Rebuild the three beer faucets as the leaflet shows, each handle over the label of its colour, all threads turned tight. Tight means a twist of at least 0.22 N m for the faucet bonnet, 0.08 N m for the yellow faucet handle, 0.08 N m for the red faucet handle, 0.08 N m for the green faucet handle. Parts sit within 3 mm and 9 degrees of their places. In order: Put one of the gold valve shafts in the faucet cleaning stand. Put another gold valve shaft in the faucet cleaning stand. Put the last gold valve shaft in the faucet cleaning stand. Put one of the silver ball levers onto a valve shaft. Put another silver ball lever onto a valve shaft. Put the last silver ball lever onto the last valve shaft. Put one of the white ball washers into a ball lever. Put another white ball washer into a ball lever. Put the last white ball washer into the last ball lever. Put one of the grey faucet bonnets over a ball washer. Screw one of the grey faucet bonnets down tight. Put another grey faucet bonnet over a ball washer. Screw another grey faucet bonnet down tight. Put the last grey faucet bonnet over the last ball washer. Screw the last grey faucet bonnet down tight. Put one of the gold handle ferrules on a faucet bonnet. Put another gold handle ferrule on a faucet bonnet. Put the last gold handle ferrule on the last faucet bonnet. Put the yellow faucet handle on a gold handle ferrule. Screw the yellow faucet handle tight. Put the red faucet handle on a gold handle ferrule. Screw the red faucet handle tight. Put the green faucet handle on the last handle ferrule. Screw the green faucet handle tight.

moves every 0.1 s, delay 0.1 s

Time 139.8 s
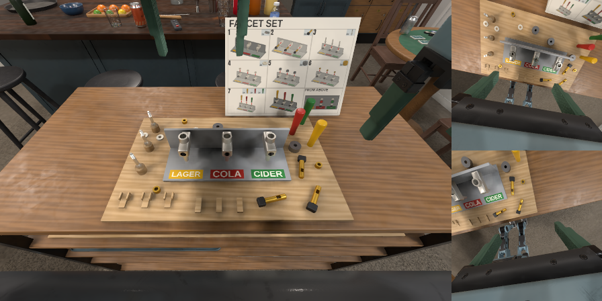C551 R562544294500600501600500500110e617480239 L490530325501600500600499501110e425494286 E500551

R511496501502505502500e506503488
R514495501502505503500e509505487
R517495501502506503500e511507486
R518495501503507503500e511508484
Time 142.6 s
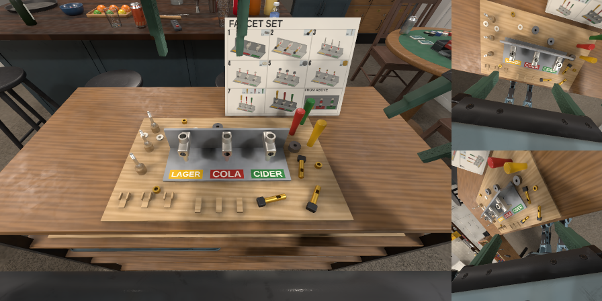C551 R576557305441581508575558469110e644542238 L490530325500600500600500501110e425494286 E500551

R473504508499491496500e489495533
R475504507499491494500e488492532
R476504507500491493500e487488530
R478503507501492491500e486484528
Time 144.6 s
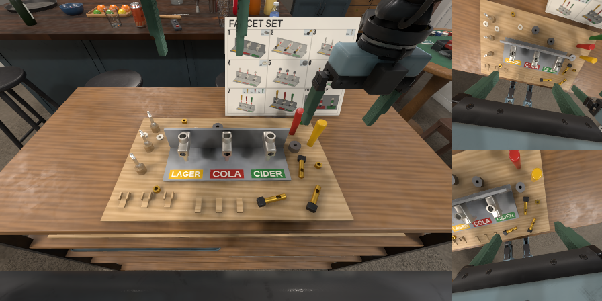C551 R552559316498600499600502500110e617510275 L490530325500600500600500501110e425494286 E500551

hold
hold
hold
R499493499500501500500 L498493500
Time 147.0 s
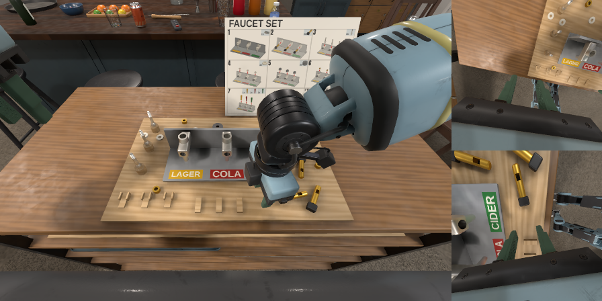C551 R520596295500600500522500403039e589507291 L420547305500600501600500501040e366516254 E500551

R506500501
R513500501
R520500501
R524500501500499501500
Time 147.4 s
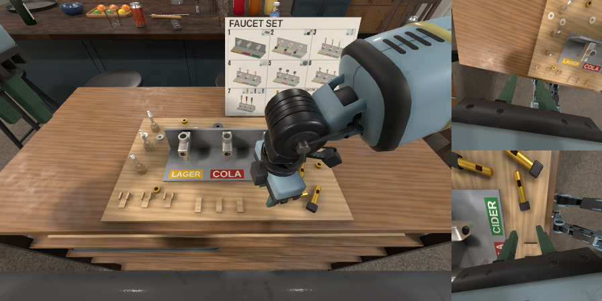C551 R524596296500600500523500403039e592507290 L420547305500600501600500501040e366515254 E500551

R520500502
R513500501e511498493
R506500501e502498497
hold
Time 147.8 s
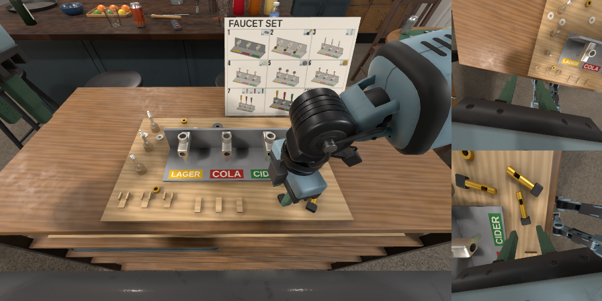C551 R531596296499600500523501403039e600508287 L420547305500600501600500501040e366515254 E500551

hold
hold
hold
R502505500500501500500
R505511500
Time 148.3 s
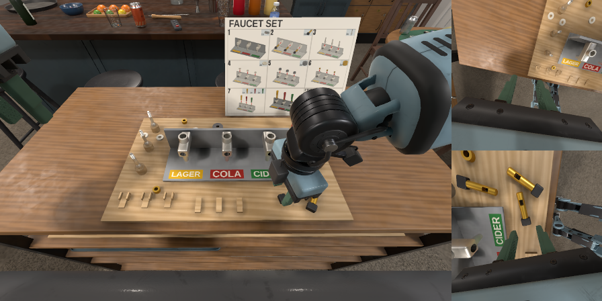C551 R531596296499600501523501403039e600508286 L420547305500600501600500501040e366515254 E500551

R505517501499501500500
R504519501
R502516500
R500511500
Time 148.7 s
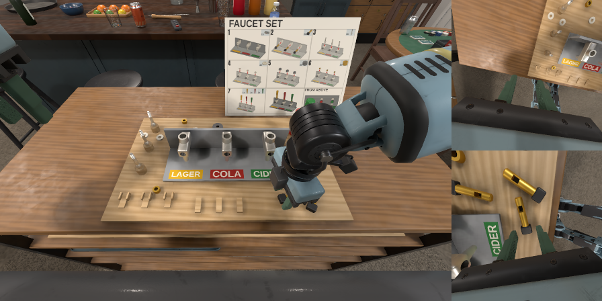C551 R533603297499600499522500402039e601512288 L420547305500600501600500501040e366515254 E500551

R500506500
hold
hold
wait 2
R500500500500501500461
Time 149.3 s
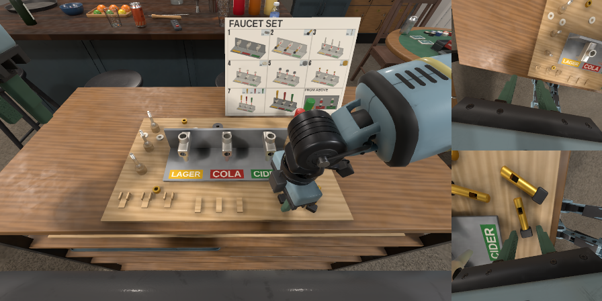C551 R533606297499600500522500402039e601513289 L420547305500600501600500501040e366515254 E500551

hold
hold
hold
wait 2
R500494500
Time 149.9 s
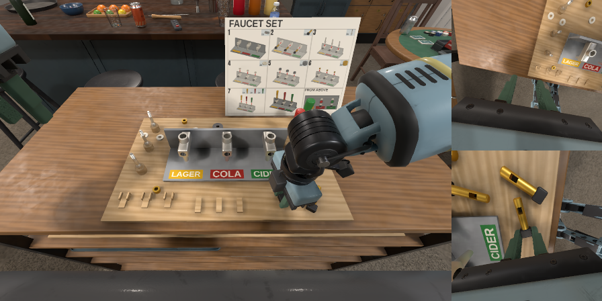C551 R533606297499600500521500402021e601513289 L420547305500600501600500501040e366515254 E500551

R500484500500499500500e501488494
R492477501500495500500
R480476501500487500500
R468478502500479500500
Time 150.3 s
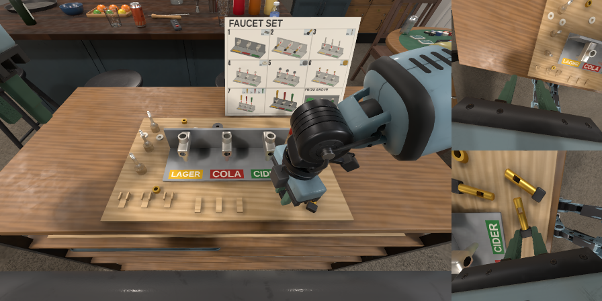C551 R532600297499600500524500403021e600509287 L420547305500600501600500501040e366515254 E500551

R458482503500473499500
R453486503500471499500e458497515
R451487503500470500500e458499513
R452486503500469501500e460500510
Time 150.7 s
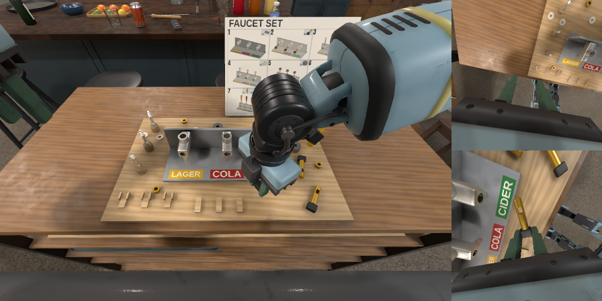C551 R515591298500600500559500419021e586507292 L420547305500600501600500501040e366515254 E500551

R453486503500469501500
R452486504500469500500
R452486503500469500500
R454487503500471500500
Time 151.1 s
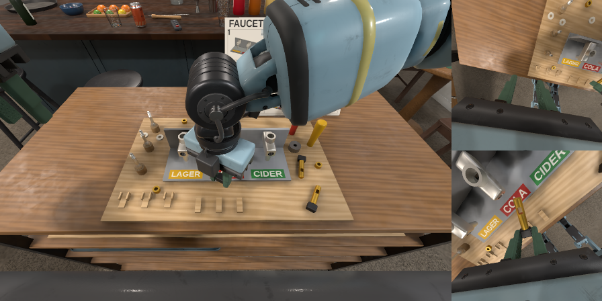C551 R494585299500600500589500455021e567508296 L420547305500600501600500501040e366515254 E500551

R458488503500473501500e463505500
R467498502500478501500
R478513501500486500500
R488522501500492500500
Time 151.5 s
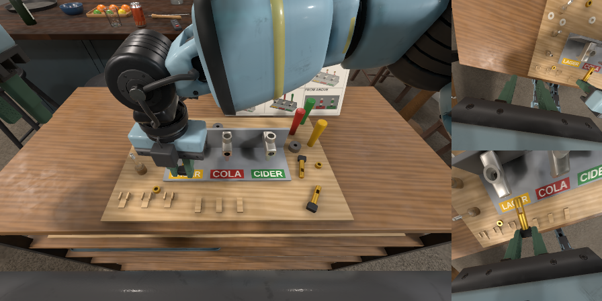C551 R476581300499600500600501494021e551511297 L420547305500600501600500501040e366515254 E500551

R496521501
R500514500
hold
R500501500
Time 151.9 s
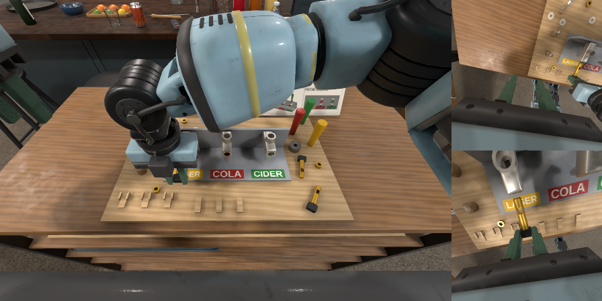C551 R473589300500600499600501501021e548517298 L420547305500600501600500501040e366515254 E500551

hold
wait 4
R500500501
R500500504
R501500506
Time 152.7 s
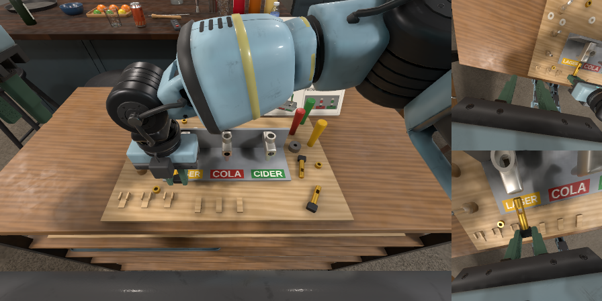C551 R473590301499600500600501501021e548517298 L420547305500600501600500501040e366515254 E500551

R501500506
R500500505
R500500506
R500501507
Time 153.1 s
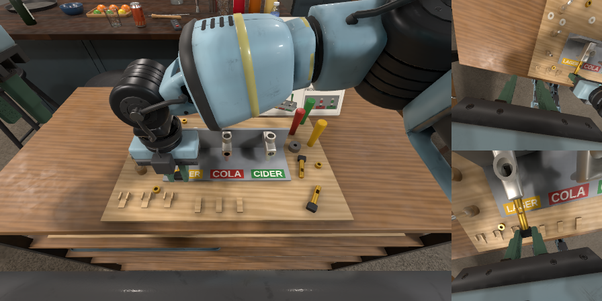C551 R473590303499600500600501501021e548518298 L420547305500600501600500501040e366515254 E500551

R500500506
R500500505
R500500505
R500500506
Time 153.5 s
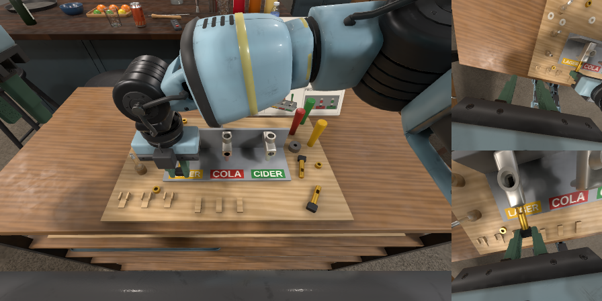C551 R473590306499600500600501501021e548518298 L420547305500600501600500501040e366515254 E500551

R500500506
R500500506
R500500505
R500500505
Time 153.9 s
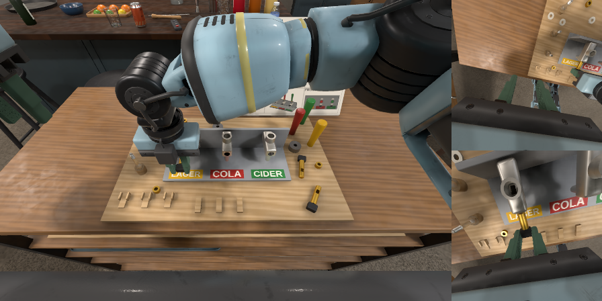C551 R473590308499600500600501501021e548519299 L420547305500600501600500501040e366515254 E500551

R500500506
R500500506
R500500506
R500501505
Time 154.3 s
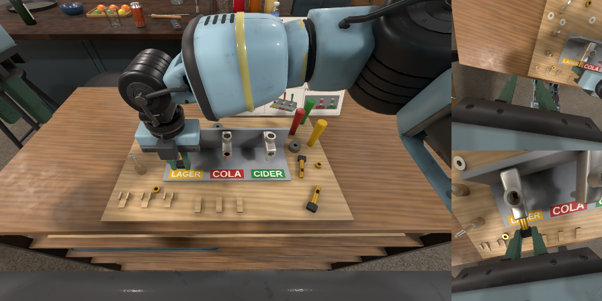C551 R473590311499600500600501501021e547520299 L420547305500600501600500501040e366515254 E500551

R500501505
R500500506
R500500506
R500501506
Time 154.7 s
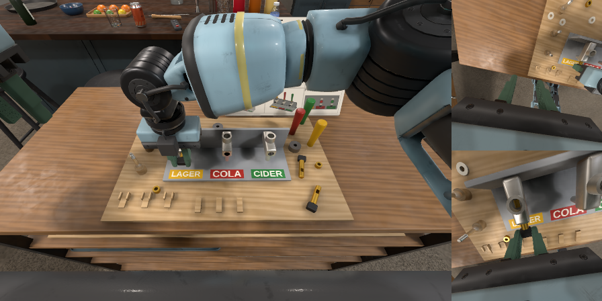C551 R473590313499600500600501501021e547520299 L420547305500600501600500501040e366515254 E500551

R500501506
R501501505
R501501504
hold
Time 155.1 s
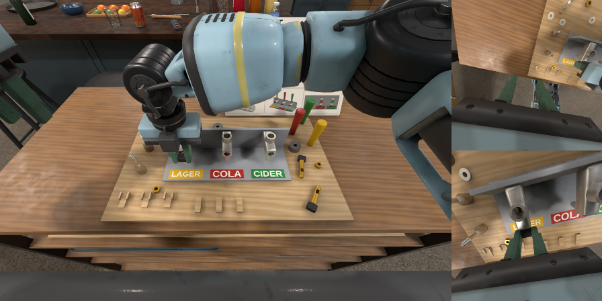C551 R473590316499600500600501501021e547521299 L420547305500600501600500501040e366515254 E500551

hold
R500501501500500500515
hold
hold
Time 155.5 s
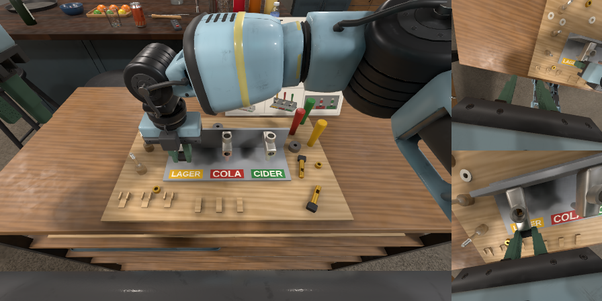C551 R473590316499600500600501501023e547521299 L420547305500600501600500501040e366515254 E500551

hold
hold
R500493500e498493498
R500483500
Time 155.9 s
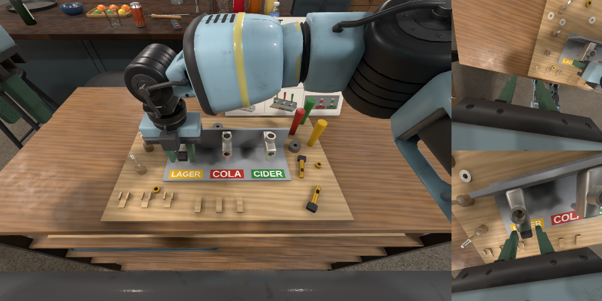C551 R473590316499600500600501501036e547521299 L420547305500600501600500501040e366515254 E500551

R504476498500501500500
R511476496499502500503
R516482495500503500500
R518493495500504500500
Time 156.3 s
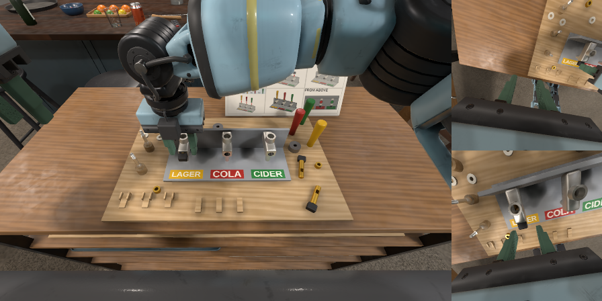C551 R476581316499600500600501499039e549516298 L420548305500600501600500501040e366516254 E500551

R524502492500505500500
R535506489500507500500
R546508486500510500500e544492497
R553509483500512500500e551491493
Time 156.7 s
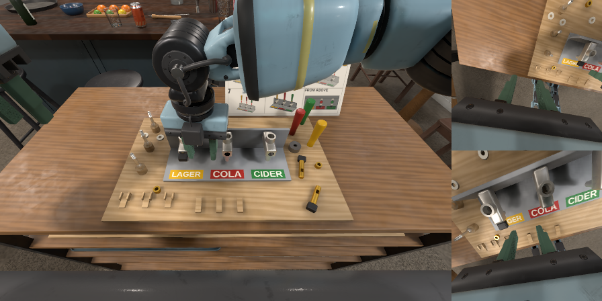C551 R489581311499600500599501489039e561513298 L420548305500600501600500501040e366516254 E500551

R556510481500512499500e554496491
R557510481499512499500e553496487
R557510481499512500500
R557510482500512500500
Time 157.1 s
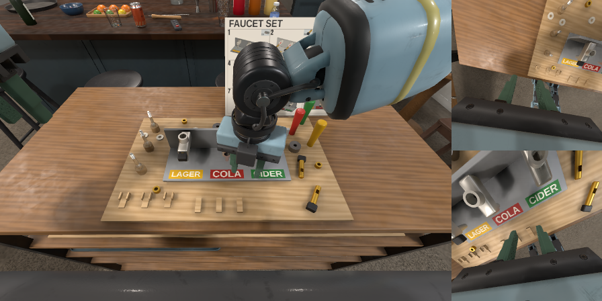C551 R513586303499600500596501471039e584510294 L420547305500600501600500501040e366515254 E500551

R557511482500512499500
R556511481500511499500e553506471
R553510483500511500500e547509468
R546510485499510500500e542513469
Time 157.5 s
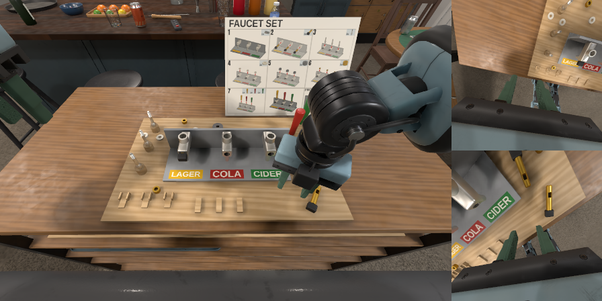C551 R538590295499600501589502455039e608513284 L420547305500600501600500501040e366515254 E500551

R533512489499507499500e529512478
R517514495500503499500e512509491
R506511498500501499500
hold
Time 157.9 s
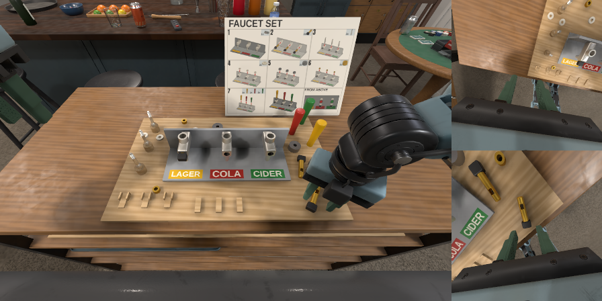C551 R550596291499600500585501447039e622518274 L420547305500600501600500501040e366515254 E500551

hold
hold
hold
R500502501
R500510501
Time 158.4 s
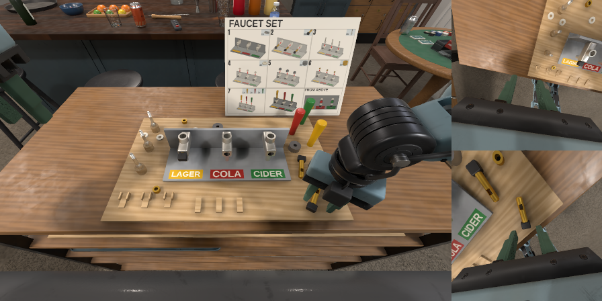C551 R550596291499600500585501447039e622518274 L420547305500600501600500501040e366515254 E500551

R500519500
R500522500
R500519500
R499511500
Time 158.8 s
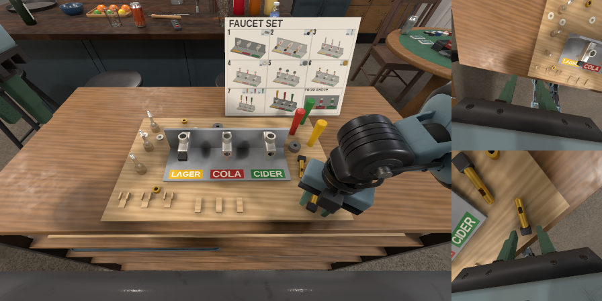C551 R550603291500600500585500447039e621522276 L420547305500600501600500501040e366515254 E500551

hold
hold
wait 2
R501500500500500500461
hold
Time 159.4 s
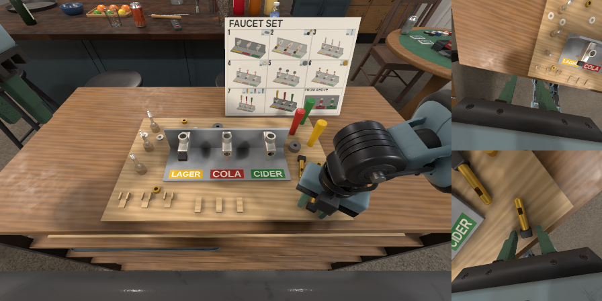C551 R550606291500600500585501447039e621523277 L420547305500600501600500501040e366515254 E500551

R500500500
hold
hold
hold
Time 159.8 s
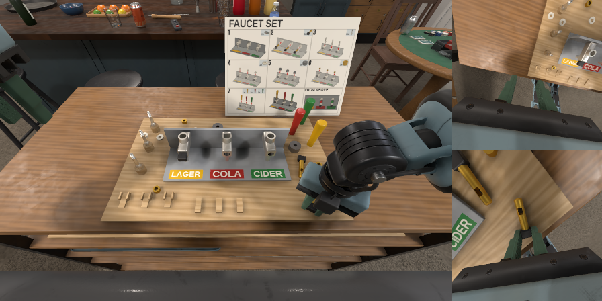C551 R550606291500600500585501447021e621523277 L420547305500600501600500501040e366515254 E500551

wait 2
R499494500
R496485500500499500500e497489499
R485478503500495500500e488483506
R467475507500489500500e472482519
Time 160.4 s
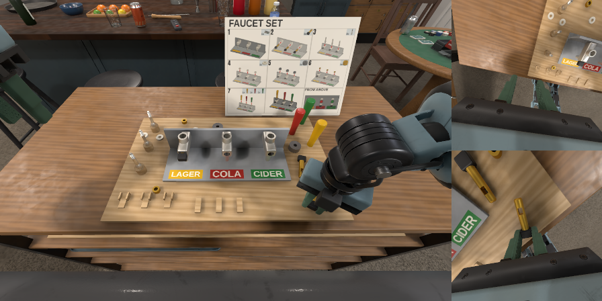C551 R549601291499600500585501448021e620521277 L420547305500600501600500501040e366515254 E500551

R454474511500485500500e460480526
R447476511499483500500e454482527
R445478511500482500500e451487525
R445479511500482501500e450490521
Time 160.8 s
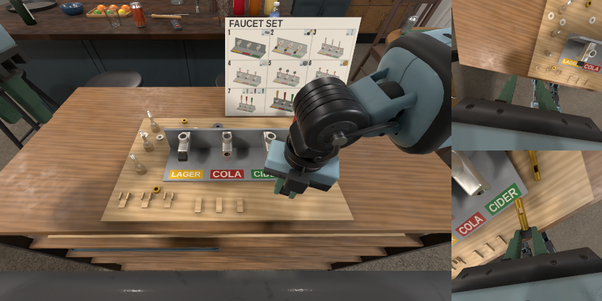C551 R528590295500600500595500469021e604513286 L420547305500600501600500501040e366515254 E500551

R447479511500483501500
R450480510500484501500
R460492508500487500500
R474509506500491500500
